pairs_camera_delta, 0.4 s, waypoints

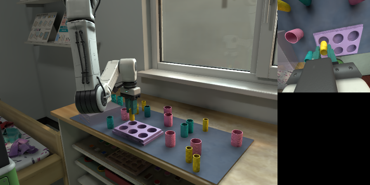R -36 91 1174, 5 95 31, 74 17 -65, 25. Base. Camera 549, -5 -95 -31

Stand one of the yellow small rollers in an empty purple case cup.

position x=+2 y=+30 z=+10 rotation rx=+0.2 ry=-0.1 rz=+0.1 grip=-4 | base forward=+0 left=+0 turn_left=+0.0
